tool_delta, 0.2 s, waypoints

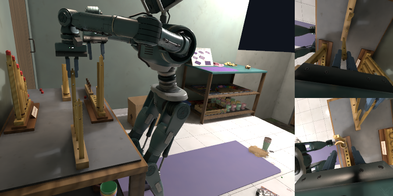R -233 135 921, 15 94 -31, -90 1 -43, 47. L -285 185 746, 0 100 0, -91 0 -41, 15. Base. Camera 456, 3 33 94, 100 -8 0

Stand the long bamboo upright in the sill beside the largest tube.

R415541478500500500500 L500500492500500499485 B500500500
